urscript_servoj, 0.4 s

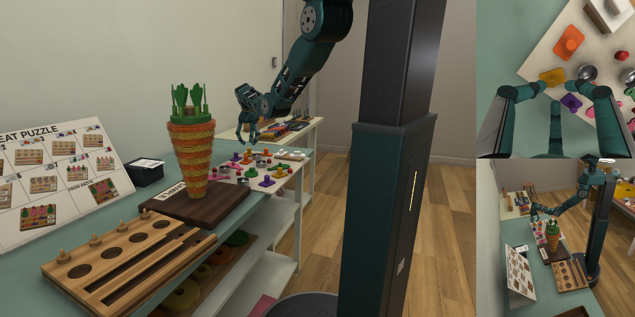R joints 20 39 64 -26 -74 -138, 587 -234 837, -1 1 -100, -48 88 2, 36, tips 0 -26 152, 23 13 152, -23 13 152. Torso joints 651. Base. Camera -354 741 1185, 69 -66 -30, -70 -72 -3
servoj([0.3509, 0.6856, 1.1155, -0.4527, -1.2853, -2.4048])
rq_move(192)
set_thumb([0.000, -0.026, 0.152])
set_index([0.023, 0.013, 0.152])
set_middle([-0.023, 0.013, 0.152])
set_torso([0.651])
set_base([0.000, 0.000, 0.0000])

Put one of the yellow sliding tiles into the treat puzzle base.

servoj([0.3514, 0.6898, 1.0495, -0.4708, -1.2182, -2.3697])
set_index([0.024, 0.013, 0.152])
set_base([0.000, 0.000, 0.0002])
